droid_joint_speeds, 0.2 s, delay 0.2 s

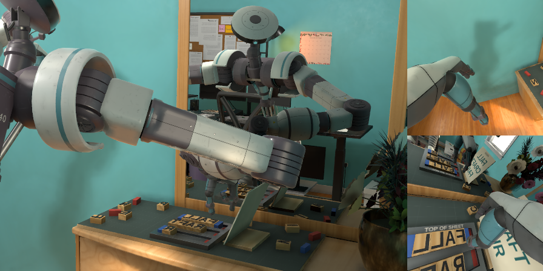R joints 75 64 -66 113 30 -87 96, 685 -402 97, 2 -1 -100, 70 -72 2, 39, tips 21 17 153, 22 99 155, 8 54 93. L joints 98 57 -41 114 65 -99 43, 703 304 485, 0 0 -100, -100 0 0, 119, tips 22 14 152, 30 -130 154, 6 -130 154. Torso joints 448. Camera -969 -748 649, 95 24 -17, 25 -97 3

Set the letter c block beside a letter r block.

[0.16, -0.46, 0.13, -0.93, 0.05, -0.53, 0.59, 0.67, 0.000, 0.000, 0.000, 0.000, 0.000, 0.000, 0.000, 0.000, 0.000, 0.02, -0.01, 0.01, 0.00, 0.00, -0.02, 0.00, 0.00, 0.000, 0.000, 0.000, 0.000, 0.000, 0.000, 0.000, 0.000, 0.000, -0.006]
